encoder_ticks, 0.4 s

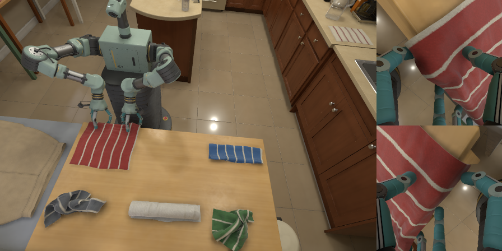R joints 115 21 -125 135 -147 83 99, 454 -95 856, 53 0 -85, -85 0 -53, 76, tips 0 -47 147, 39 23 147, -39 23 146. L joints 117 17 -128 135 -146 79 104, 453 85 856, 53 0 -85, 85 0 53, 77, tips 0 47 147, 40 -23 147, -39 -23 147. Torso joints 257. Base. Camera 1105 409 1848, -58 1 -82, -8 99 7
3354,2287,626,3588,372,2990,3170,76,0,-47,147,39,23,147,-39,23,146,3382,2245,596,3581,391,2952,3227,77,0,47,147,40,-23,147,-39,-23,147,257,0,0,2048

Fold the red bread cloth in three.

3362,2290,631,3591,383,2990,3164,62,0,-39,147,33,19,147,-33,20,146,3390,2246,602,3583,403,2953,3222,62,0,40,147,33,-19,147,-33,-19,147,257,0,0,2048
